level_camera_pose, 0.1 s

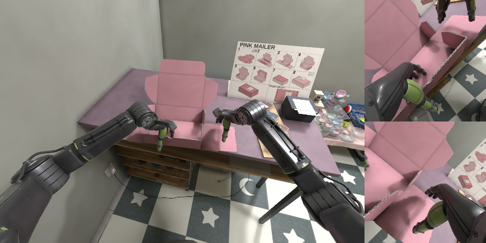R 173 524 481, -13 99 0, -4 0 100, 94, tips 15 -8 124, 21 101 125, 4 101 126, -13 102 122, -27 101 104. L -70 547 437, 0 99 -14, -43 -13 -89, 94, tips 15 8 124, 21 -90 125, 3 -113 121, -13 -94 122, -27 -95 107. Base. Head 3 46. Camera 1369, 0 70 71, 100 0 0
R543631370487599500496500600094t500500500i500500500m500500500r500500500l500500500 L483637359500599486457487411094t500500500i500500500m500500500r500500500l500500500 B500500500 E500500

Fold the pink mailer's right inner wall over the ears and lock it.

R546632373491599494500506600096t500494498i500507497m500508497r500508498l499505497 L482642357497597476457477413091i500498500m501508505
